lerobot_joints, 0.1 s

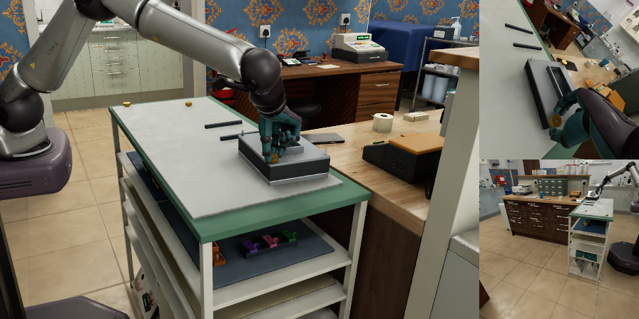R joints 34 45 -6 65 43 69 -96, 595 -262 945, 0 -1 -100, 75 67 -1, 31, tips 15 24 124, 24 70 126, 7 70 125, -10 40 66, -21 39 60. Torso joints 609. Base. Camera 235 -1030 1294, 32 86 -40, 94 -34 2
{"j1.pos": 34.0, "j2.pos": 44.8, "j3.pos": -5.5, "j4.pos": 65.3, "j5.pos": 43.5, "j6.pos": 68.7, "j7.pos": -95.5, "grip.pos": 32, "thumb_x.pos": 15.0, "thumb_y.pos": 24.1, "thumb_z.pos": 124.1, "index_x.pos": 23.6, "index_y.pos": 70.2, "index_z.pos": 125.6, "middle_x.pos": 6.6, "middle_y.pos": 69.9, "middle_z.pos": 125.1, "ring_x.pos": -10.1, "ring_y.pos": 39.9, "ring_z.pos": 65.9, "little_x.pos": -21.3, "little_y.pos": 38.9, "little_z.pos": 59.6, "t1.pos": 609.1, "forward.pos": 0.0, "left.pos": 0.0, "turn_left.pos": 0.0}

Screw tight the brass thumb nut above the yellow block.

{"j1.pos": 36.1, "j2.pos": 56.5, "j3.pos": -0.5, "j4.pos": 44.4, "j5.pos": 35.4, "j6.pos": 92.2, "j7.pos": -112.1, "grip.pos": 33, "thumb_x.pos": 14.2, "thumb_y.pos": 24.9, "thumb_z.pos": 123.2, "index_x.pos": 24.1, "index_y.pos": 70.1, "index_z.pos": 125.8, "middle_x.pos": 6.8, "middle_y.pos": 70.7, "middle_z.pos": 125.2, "ring_x.pos": -10.2, "ring_y.pos": 39.9, "ring_z.pos": 66.1, "little_x.pos": -21.5, "little_y.pos": 38.9, "little_z.pos": 58.8, "t1.pos": 609.1, "forward.pos": -0.1, "left.pos": 0.0, "turn_left.pos": 0.0}
